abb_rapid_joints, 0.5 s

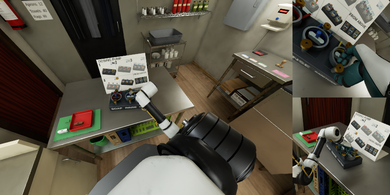R joints 2 18 118 -2 -88 34, 423 -348 106, 0 0 -100, 87 -50 0, 33, tips 15 23 124, 24 70 125, 7 71 125, -10 41 64, -22 39 58. Torso joints 444. Base. Head -40 50. Camera 50 -53 683, 49 -41 -77, -64 -77 0
MoveAbsJ [1.7,18.1,118.1,-2.1,-88.4,34.0], vmax, fine, tool0;
g_MoveTo 32.8;
Set_thumb [14.6,22.8,124.1];
Set_index [23.8,70.4,125.2];
Set_middle [6.6,70.8,125.3];
Set_ring [-10.1,40.6,63.9];
Set_little [-21.8,39.2,58.4];
Set_torso [444.1];
Set_base [0.0,0.0,0.0];
Set_head [-40.0,49.9];

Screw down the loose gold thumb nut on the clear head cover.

MoveAbsJ [1.6,18.5,117.8,-1.6,-88.0,34.2], vmax, fine, tool0;
g_MoveTo 32.7;
Set_thumb [14.4,22.7,124.1];
Set_index [23.9,70.7,125.2];
Set_ring [-10.1,40.6,65.9];
Set_little [-20.8,39.3,59.2];
